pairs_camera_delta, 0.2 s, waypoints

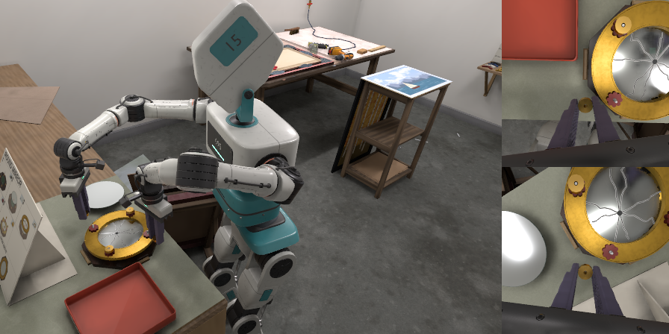R -577 158 1249, -6 83 56, 6 56 -82, 25. L -309 230 1179, -7 82 57, -77 -41 49, 25. Base. Camera 969, 7 -82 -56

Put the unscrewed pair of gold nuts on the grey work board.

R: position x=-12 y=+5 z=+17 rotation rx=-1.2 ry=+19.3 rz=+13.4 grip=-25 | L: position x=+10 y=+19 z=+0 rotation rx=-2.1 ry=+18.5 rz=+12.6 grip=-25 | base forward=+0 left=+0 turn_left=+0.0
